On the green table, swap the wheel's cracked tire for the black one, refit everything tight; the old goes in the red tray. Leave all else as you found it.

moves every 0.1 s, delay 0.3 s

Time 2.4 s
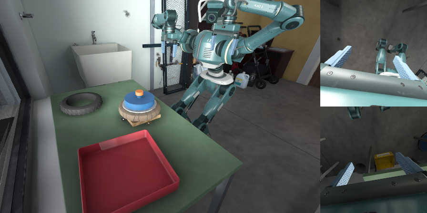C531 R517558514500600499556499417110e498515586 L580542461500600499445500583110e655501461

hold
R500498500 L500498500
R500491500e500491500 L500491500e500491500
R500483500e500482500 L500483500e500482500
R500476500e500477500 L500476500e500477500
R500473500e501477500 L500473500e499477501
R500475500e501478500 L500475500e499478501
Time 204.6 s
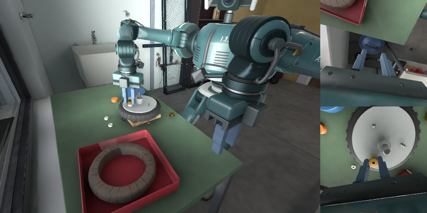C531 R472583396500600500589500455022e463520470 L537562313500600500582500557036e609525327

R500500500500557501500
R500500500500557501500
R500500500500556501500e502493499
R500500500500557501500
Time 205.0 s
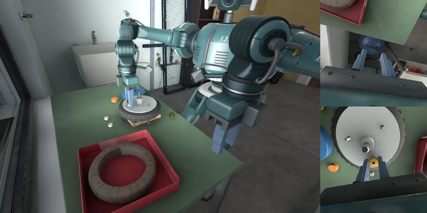C531 R472583396500600500526500403022e463519470 L537562313500600500582500557036e609525327

R500500500500557501500
R500500500500556501500
R500500500500556501500e502493499
R500500500500556501500
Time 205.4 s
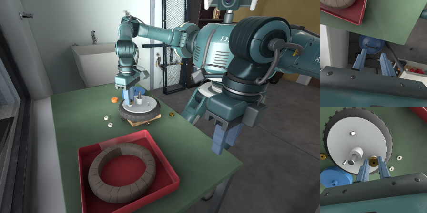C531 R472583396500600500446500416022e464516470 L537563313500600500582500557036e609525327

R500500500500557501500
R500500500500557501500e503491499
R500500500500557501500
R500500500500556501500
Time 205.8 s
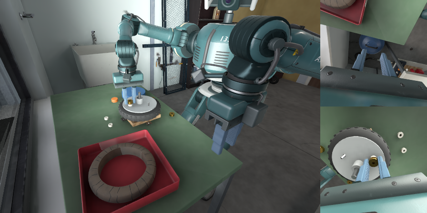C531 R472583396500600500401500483022e465514470 L537562313500600500582500557036e609525327

R500500500500556501500
R500500500500556501500e504489498
R500500500500557501500
R500500500500557501500
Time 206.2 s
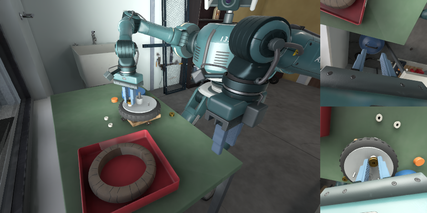C531 R472583396501600500421501562022e466511469 L537562313500600500582500557036e608525327

R500500500500557501500
R500500500501557501500
R500500500501557501500e506489496
R500500500500557500500
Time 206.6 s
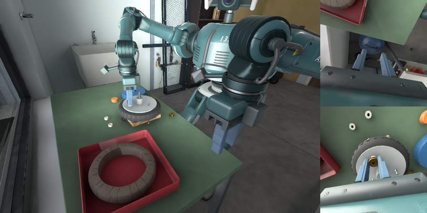C531 R472583396500600499494501600022e467507468 L537562313500600500582500557036e609525327

R500500500500556500500
R500499500500553501510e508487495
R500499500500534501508
R500500500500512500500
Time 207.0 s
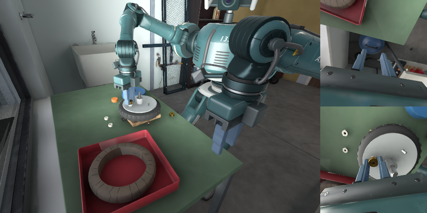C531 R472583396500600500570500572022e470502467 L537562313500600500582500557036e609525327

hold
R499500501500496500500
R500499500500477500500
R500500500500457500500
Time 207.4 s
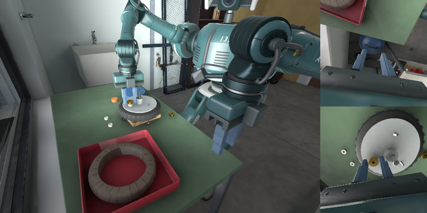C531 R472583396500600500592500539030e471500466 L537562313500600500582500557036e609525327

R500501500500447500500
R500500500500444500500
R500500500500444500500
R500500500501445500500
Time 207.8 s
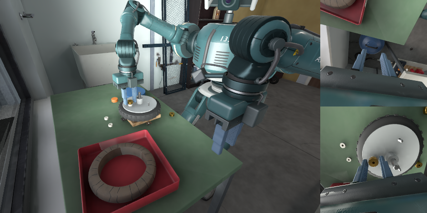C531 R472583396500600500568500573030e469503467 L537562313500600500582500557036e609525327

R500500500501444499500
R500500500500445499500e497507502
R500500500500444500500
R500500500500444500500
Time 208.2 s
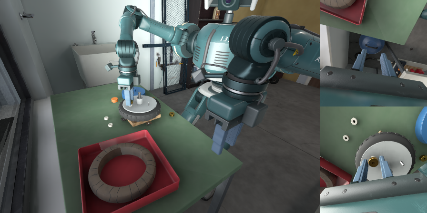C531 R472583396500600500493500600030e467508468 L537562313500600500582500557036e609525327

R500501500500444499500
R499501500500444499500
R500500500500444500500e498505501
R501499500500444500500
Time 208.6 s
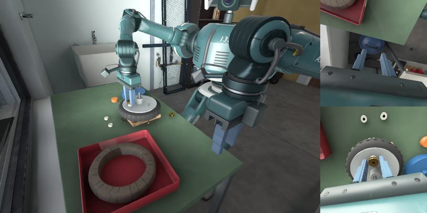C531 R472583396500600500422500563030e465511469 L537562313500600500582500557036e609525327

R501500500500445500500
R500501500500445499500
R499500500500445499500
R500500500500444500500e499504500
